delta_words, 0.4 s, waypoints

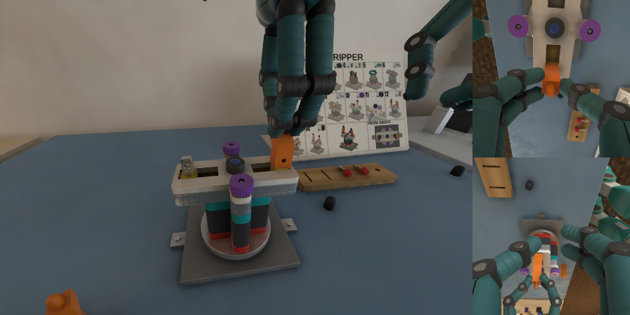R 208 27 183, -30 95 -5, 23 2 -97, 20, tips 0 -19 146, 12 18 147, -12 18 147. L 49 59 186, 5 100 -3, -15 3 99, 13, tips 0 15 145, 12 -15 146, -12 -15 146. Base. Head -9 30. Camera 249, 0 51 86, 100 0 0

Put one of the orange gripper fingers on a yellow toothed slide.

R near 1 ccw 1 open 1t500500500i500500501m500501500 L right 0 open 9t500504500i500496500m500496500 B500500500 E501500
